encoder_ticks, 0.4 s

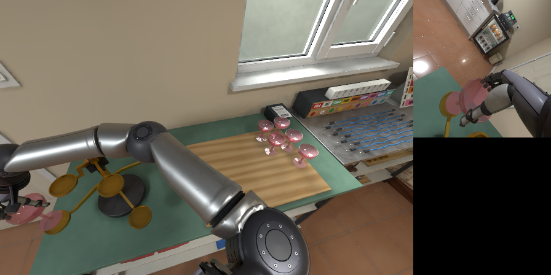R joints 100 7 77 61 -72 -50 -8, 589 131 237, 0 -4 -100, 52 85 -4, 75, tips 12 -10 103, 17 79 106, 3 76 106, -10 75 102. Torso joints 801. Base. Head -50 46. Camera 103 -63 695, 45 -53 -72, -76 -65 0
3186,2125,2926,2739,1227,1478,1954,75,12,-10,103,17,79,106,3,76,106,-10,75,102,801,0,0,2048,1481,2571

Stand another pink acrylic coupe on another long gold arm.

3154,2123,2917,2745,1190,1503,1966,60,11,4,107,17,76,106,4,65,104,-10,74,102,802,0,0,2048,1483,2571
